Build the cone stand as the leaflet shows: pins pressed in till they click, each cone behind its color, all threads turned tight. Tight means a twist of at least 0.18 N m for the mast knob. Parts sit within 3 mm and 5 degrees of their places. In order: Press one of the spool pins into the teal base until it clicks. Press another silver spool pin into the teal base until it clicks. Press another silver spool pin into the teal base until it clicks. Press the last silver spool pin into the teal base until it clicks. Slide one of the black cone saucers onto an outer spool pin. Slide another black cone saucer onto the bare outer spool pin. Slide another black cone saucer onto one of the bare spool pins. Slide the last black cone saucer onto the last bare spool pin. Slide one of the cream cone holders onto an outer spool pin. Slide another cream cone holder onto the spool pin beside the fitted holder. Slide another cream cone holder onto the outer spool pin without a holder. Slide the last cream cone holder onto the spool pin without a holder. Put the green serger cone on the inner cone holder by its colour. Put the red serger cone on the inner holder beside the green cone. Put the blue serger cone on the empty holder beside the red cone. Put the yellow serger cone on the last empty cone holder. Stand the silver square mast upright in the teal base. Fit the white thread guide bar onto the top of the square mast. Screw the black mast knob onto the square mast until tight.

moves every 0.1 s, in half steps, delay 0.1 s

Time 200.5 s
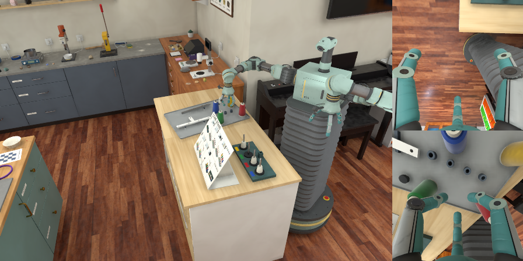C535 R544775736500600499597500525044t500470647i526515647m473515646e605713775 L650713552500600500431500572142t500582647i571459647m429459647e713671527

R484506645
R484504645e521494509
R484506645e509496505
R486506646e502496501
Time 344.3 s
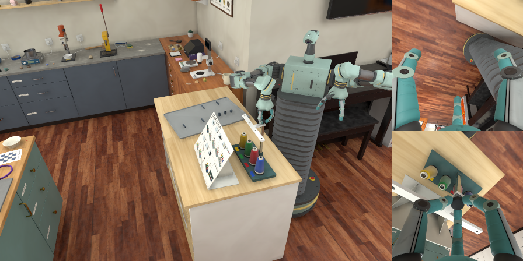C535 R580731598499600500522500403021t500481646i516509646m485509646e551692659 L674713586500600500411500546142t500582647i571459647m429459647e742672583

hold
hold
hold
hold
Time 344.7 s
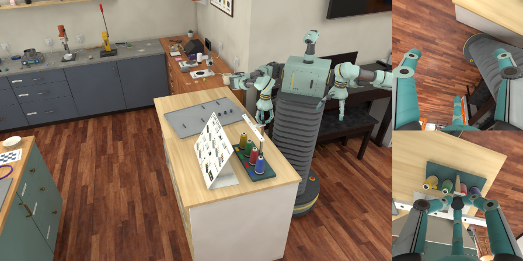C535 R580731598500600500497500400021t500481646i516509646m485509646e551694659 L674713586500600500411500546142t500582647i571459647m429459647e742672583

Rt500511495i485493492m513491493
Rt500504499i495497498m505497498
Rt500499500i501500500m499500500
Rt500498500i502501500m498501500
Rt500497500i502502500m498501500
Rt500497500i502502500m498502500
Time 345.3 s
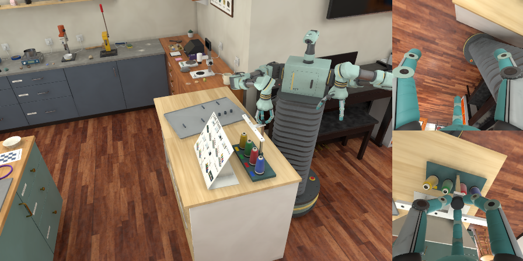C535 R580731598500600500497500400026t500478646i518510646m482510646e551694659 L674713586500600500411500546142t500582647i571459647m429459647e742672583

Ri502501500
Ri502501500m497502500
Rt500499500i502501500
Rt500499500m497501500
R500498503500494500500t500499500
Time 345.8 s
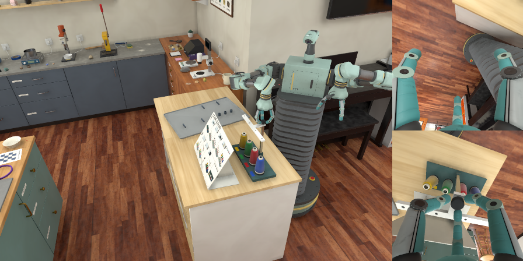C535 R580731598500600500497500400032t500476646i521512646m479512646e551694659 L674713586500600500411500546142t500582647i571459647m429459647e742672583

R500498503500456500500t500499500i501501500
R500498503500412500500
R500498503500376500500
R500498503502360501500
